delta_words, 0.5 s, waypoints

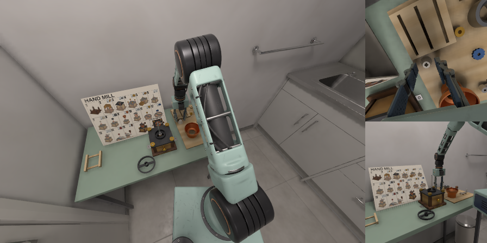R -16 636 559, 0 100 0, 98 0 21, 46. Base. Camera 690, 0 77 64, 100 0 0

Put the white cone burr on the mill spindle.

R right 1 down 17 ccw 1 B500500500
